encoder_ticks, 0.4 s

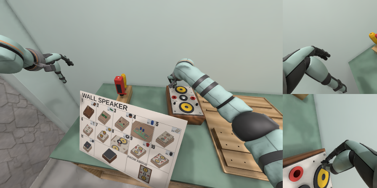R joints 84 28 -42 62 62 -85 31, 730 -98 136, 16 -30 -94, 87 49 -1, 2, tips 13 28 104, 14 48 105, 6 37 56. L joints 75 110 -47 120 85 -66 77, 540 398 317, 34 6 -94, -92 -18 -35, 81, tips 13 8 104, 18 -86 105, 3 -87 105. Torso joints 163. Base. Head 9 29. Camera 207 16 523, 73 13 -67, 15 -99 -3
3000,2363,1567,2750,2758,1079,2405,2,13,28,104,14,48,105,6,37,56,2906,3303,1519,3413,3020,1297,2921,81,13,8,104,18,-86,105,3,-87,105,163,0,0,2048,2147,2374

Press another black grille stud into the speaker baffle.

2995,2352,1565,2729,2743,1111,2388,0,15,34,102,14,43,104,6,37,57,2906,3303,1518,3413,3020,1298,2921,81,13,8,104,18,-87,105,3,-86,105,163,0,0,2048,2147,2374
